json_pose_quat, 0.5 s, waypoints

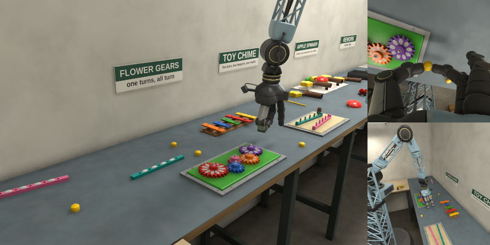R 274 -443 81, -1 -6 -100, -68 -73 5, 14, tips 0 -22 157, 30 97 175, 0 16 160, -30 96 176. Base. Camera 765 534 478, -18 -93 -33, -98 19 0
{"arm": {"position": [0.274, -0.443, 0.081], "rotation": [0.030, 0.931, -0.364, 0.007], "gripper": 0.014, "thumb": [0.000, -0.022, 0.157], "index": [0.030, 0.097, 0.175], "middle": [0.000, 0.016, 0.160], "ring": [-0.030, 0.096, 0.176]}, "base": [0.000, 0.000, 0.000]}

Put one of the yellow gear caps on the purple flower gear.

{"arm": {"position": [0.308, -0.425, 0.081], "rotation": [0.027, 0.982, -0.188, 0.008], "gripper": 0.001, "thumb": [0.000, -0.008, 0.150], "index": [0.030, 0.094, 0.176], "middle": [0.000, -0.006, 0.147], "ring": [-0.030, 0.094, 0.176]}, "base": [0.000, 0.000, 0.001]}
